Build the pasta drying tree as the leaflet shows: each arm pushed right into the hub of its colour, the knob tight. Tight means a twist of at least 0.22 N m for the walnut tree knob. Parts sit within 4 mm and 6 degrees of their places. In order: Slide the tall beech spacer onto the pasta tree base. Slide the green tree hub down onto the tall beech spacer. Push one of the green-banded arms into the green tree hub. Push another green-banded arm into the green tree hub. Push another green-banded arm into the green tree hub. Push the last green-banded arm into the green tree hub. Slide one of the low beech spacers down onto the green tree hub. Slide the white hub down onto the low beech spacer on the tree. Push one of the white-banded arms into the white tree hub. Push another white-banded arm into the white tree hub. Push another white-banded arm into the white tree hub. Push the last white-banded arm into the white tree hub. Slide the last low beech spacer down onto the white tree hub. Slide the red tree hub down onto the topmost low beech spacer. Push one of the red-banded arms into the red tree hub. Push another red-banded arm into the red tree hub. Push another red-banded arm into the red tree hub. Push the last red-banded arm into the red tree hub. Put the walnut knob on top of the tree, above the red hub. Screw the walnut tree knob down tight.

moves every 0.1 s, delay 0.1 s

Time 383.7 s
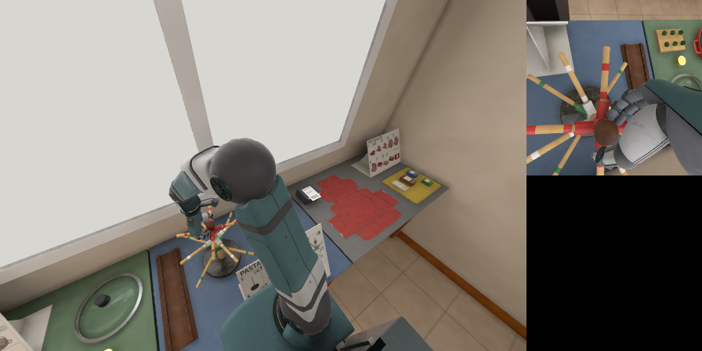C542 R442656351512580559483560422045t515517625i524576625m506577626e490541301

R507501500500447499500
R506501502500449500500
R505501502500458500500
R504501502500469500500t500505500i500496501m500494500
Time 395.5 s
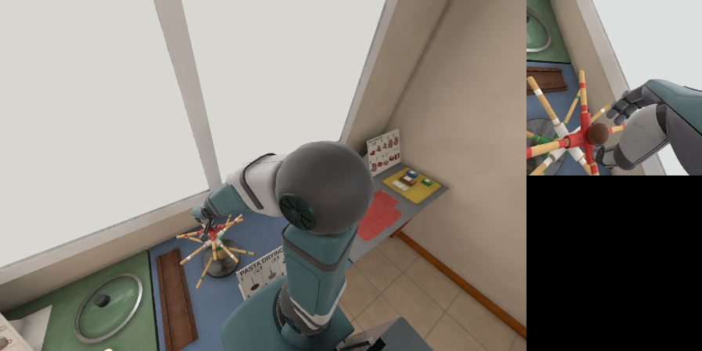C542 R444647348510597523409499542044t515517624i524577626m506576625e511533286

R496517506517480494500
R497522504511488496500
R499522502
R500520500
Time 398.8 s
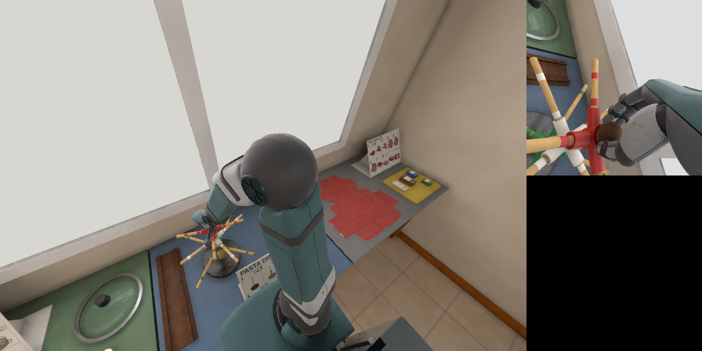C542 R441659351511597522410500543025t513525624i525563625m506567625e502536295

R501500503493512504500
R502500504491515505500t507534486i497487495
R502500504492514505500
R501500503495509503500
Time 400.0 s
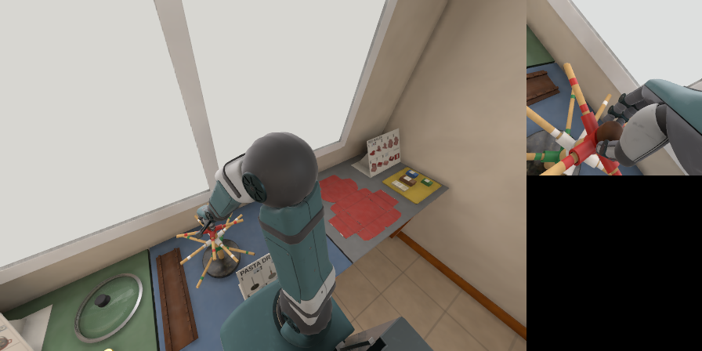C542 R441658352498600499432500573025t514526624i525563625m506568625e502536296

hold
hold
R502501502497506503500
R503501503495511506500t508534486
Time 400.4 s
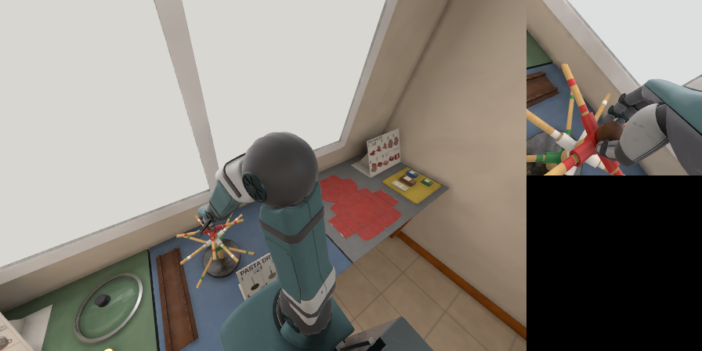C542 R441658352497600498434500575025t514526624i525563625m506568625e502536296

R503501503494514507500
R503501502494514507500
R503501502496509505500
hold
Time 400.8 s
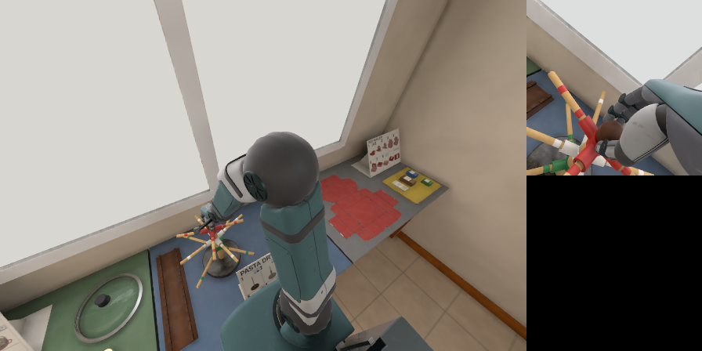C542 R441659352487599492447500585025t515526624i525563625m506568625e503536296

hold
R503501502497507504500
R504501502495513508500
R504501502494515510500
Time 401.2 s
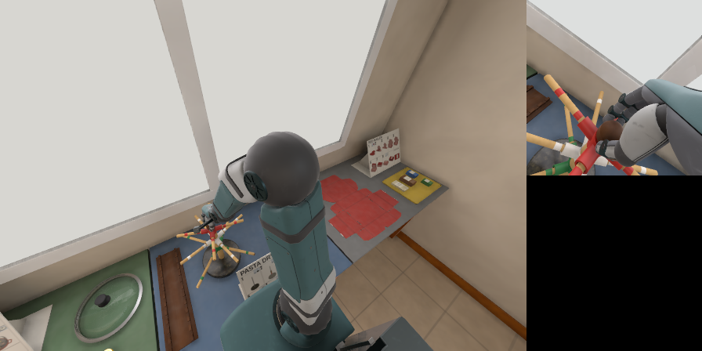C542 R442659352481598491454499589025t515526624i525563625m506568625e503536296

R504501501495514510500
R504501501497510507500
hold
hold
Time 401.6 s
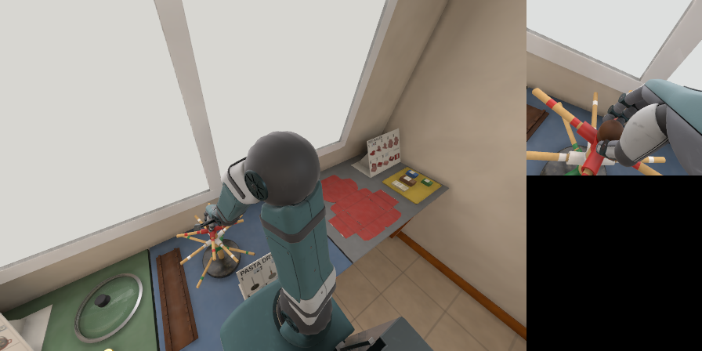C542 R442659352471595490465499594025t514526624i525564625m506568625e503536296

R503501501498505503500
R504501501497508506500i496485494
R504501501498507505500
R503501501
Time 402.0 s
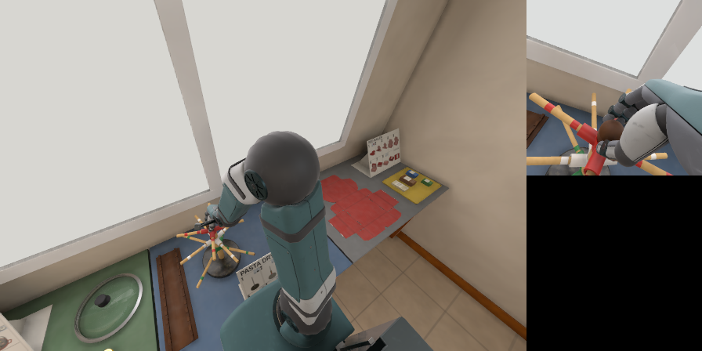C542 R442659352466593490471500596025t514526624i524564625m506568625e503536297

hold
hold
R501500500500500500500
hold
hold
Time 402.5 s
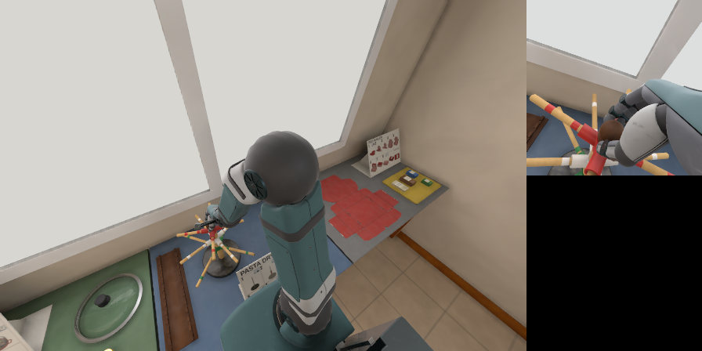C542 R441659352465593490471499596025t514526624i523564625m505568625e503536297

hold
R500500500500500500500
Rt509534486i498485495
hold
hold
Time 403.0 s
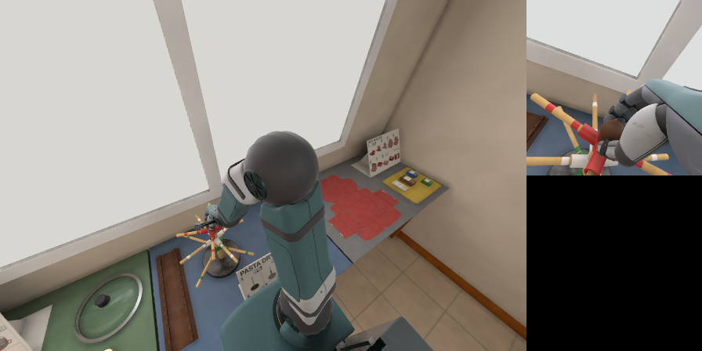C542 R441659352466593490470499595025t514526624i524564625m505568625e502536297

R501500500t507525492i498489496m500487496
R502500501499502501500t502507498i499497499m500496499
R504501501499503501500t500499500i500501500m500501500
Rt500497500i500503500m500503500
Rt500494500i500505500m500505500
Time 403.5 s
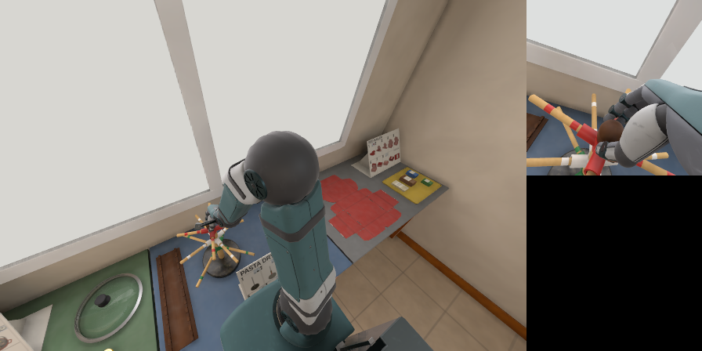C542 R442659353465593490472499596030t514524624i524567626m506571625e503536297

R502500500499501500500t500491500i499510500m500509500
Rt501494500i499509499m500506500
R500500500t501498500i500506500m501501500
Ri500501500
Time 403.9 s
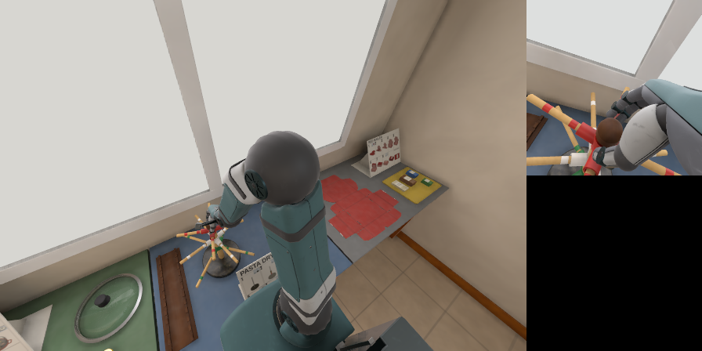C542 R442659352465593490473500596046t515517624i524577625m506578625e503536297

Ri500499500
hold
Ri500499500
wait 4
R500500499
hold
hold
R500498501
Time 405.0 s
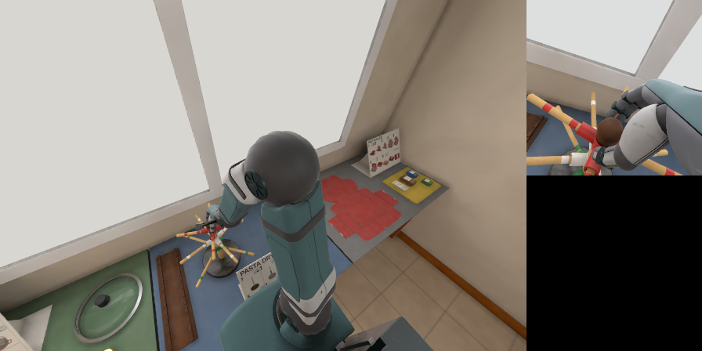C542 R442659352465593490473500596044t515517624i524576625m507576625e503536297

R504487502500501500500
R510476503499502499500
R516472503494504495500
R520474505488505490500
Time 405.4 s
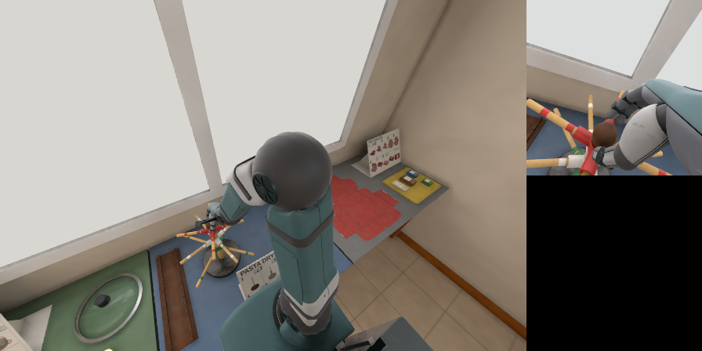C542 R445653353466593489475502597044t515517624i524576625m507576625e509534290

R522477507482506485500
R524480507478506483500
R526480507475507482500
R527480508475507482500
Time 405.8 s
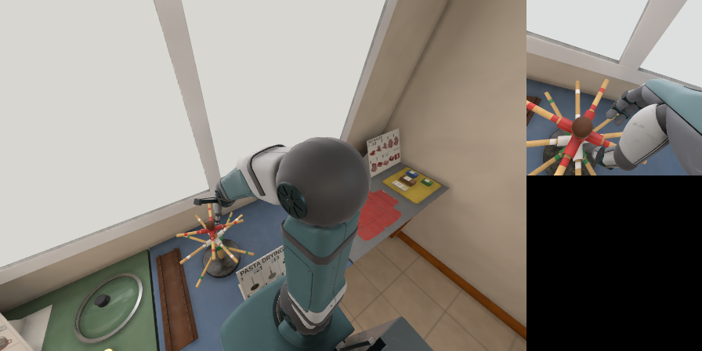C542 R454644354482593467487531594044t515517624i524576625m507576625e512533288

R525483508476506484500
R520487506481505487500
R512493503488503492500
R505497501
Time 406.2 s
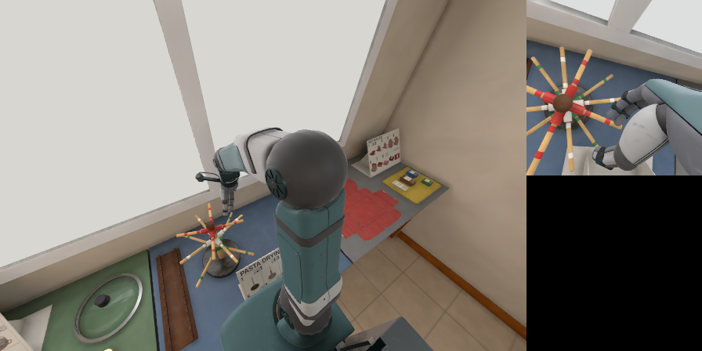C542 R464636355496581442503558581044t515517624i524576625m507576625e509535296

R501500500
hold
hold
hold
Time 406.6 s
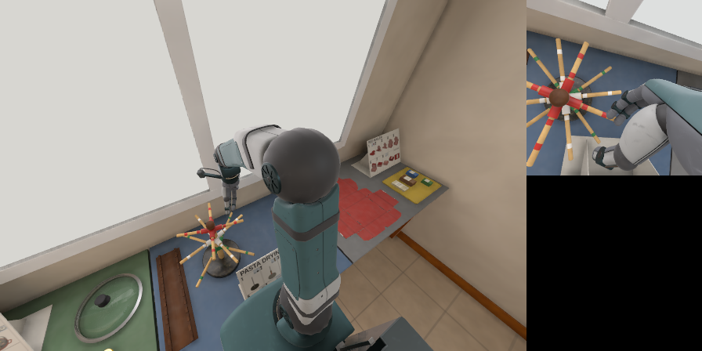C542 R465636355497580440504560580044t515517624i524576625m507576625e509535296

hold
hold
hold
hold
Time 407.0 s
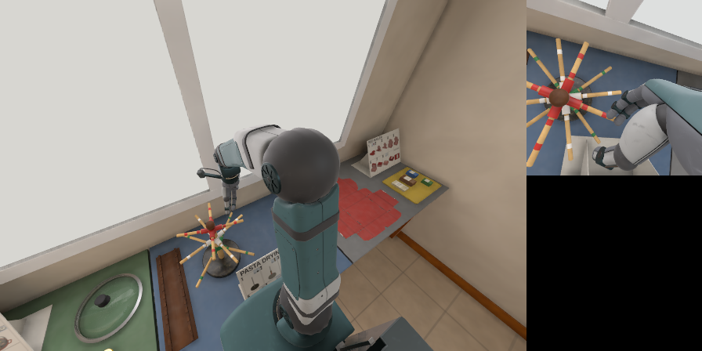C542 R465636355497580440504560580044t515517624i524576625m507576625e509535296

hold
hold
hold
hold
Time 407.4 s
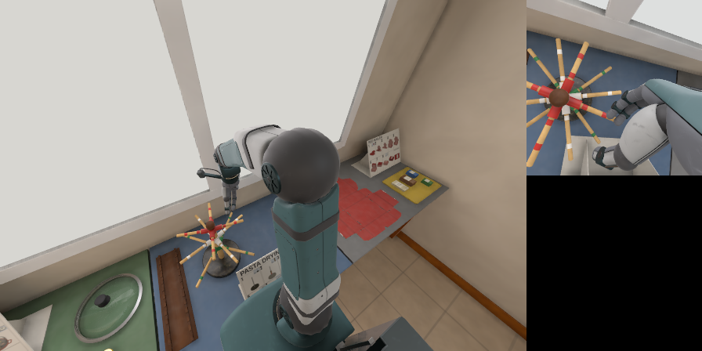C542 R465636355497580440504560580044t515517624i524576625m507576625e509535296

done
